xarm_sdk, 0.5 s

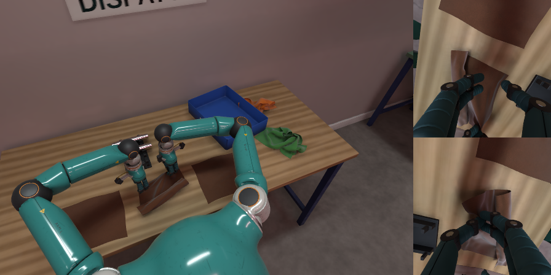R 457 -120 74, 0 -1 -100, -99 -16 0, 0, tips 0 -4 146, 12 4 147, -12 3 146. L 440 22 83, -1 0 -100, 99 16 -1, 30, tips 0 42 145, 12 -5 147, -12 -5 147. Base. Camera -181 104 977, 58 -37 -72, -53 -85 1
right.set_servo_cartesian([457.2, -119.9, 74.4, 179.9, -0.3, -80.7])
right.set_gripper_position(0)
right.move_thumb(0.0, -3.9, 146.0)
right.move_index(11.5, 4.0, 147.0)
right.move_middle(-11.5, 3.1, 146.5)
left.set_servo_cartesian([440.2, 21.8, 82.6, -179.6, -0.3, 99.4])
left.set_gripper_position(201)
left.move_thumb(0.0, 42.4, 144.9)
left.move_index(11.5, -4.5, 146.7)
left.move_middle(-11.5, -4.7, 146.8)
base.move(0.0, 0.0, 0.0)

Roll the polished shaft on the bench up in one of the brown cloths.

right.move_thumb(0.0, 30.3, 120.8)
right.move_index(11.5, -24.1, 129.6)
right.move_middle(-11.5, -23.4, 130.1)
left.set_gripper_position(135)
left.move_thumb(0.0, 32.9, 145.7)
left.move_index(11.5, -3.5, 146.7)
left.move_middle(-11.5, -3.8, 146.9)
